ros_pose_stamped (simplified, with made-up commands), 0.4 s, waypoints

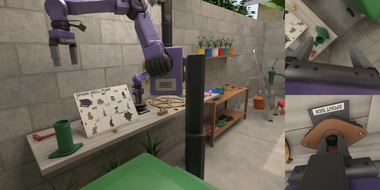R 343 -343 887, 1 0 -100, 56 83 0, 27. L 425 405 1273, 0 0 -100, 0 100 0, 94. Base. Camera -51 998 1282, 25 -94 -23, -97 -24 -5
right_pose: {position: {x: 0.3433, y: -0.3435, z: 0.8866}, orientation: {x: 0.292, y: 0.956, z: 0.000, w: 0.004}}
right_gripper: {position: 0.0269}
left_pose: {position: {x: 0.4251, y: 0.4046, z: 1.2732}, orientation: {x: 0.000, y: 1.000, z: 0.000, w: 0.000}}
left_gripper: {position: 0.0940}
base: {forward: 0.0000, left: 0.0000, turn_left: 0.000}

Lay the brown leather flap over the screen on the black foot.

right_pose: {position: {x: 0.3434, y: -0.3432, z: 0.8752}, orientation: {x: 0.292, y: 0.956, z: 0.000, w: 0.004}}
right_gripper: {position: 0.0111}
left_pose: {position: {x: 0.4251, y: 0.4047, z: 1.2732}, orientation: {x: 0.000, y: 1.000, z: 0.000, w: 0.000}}
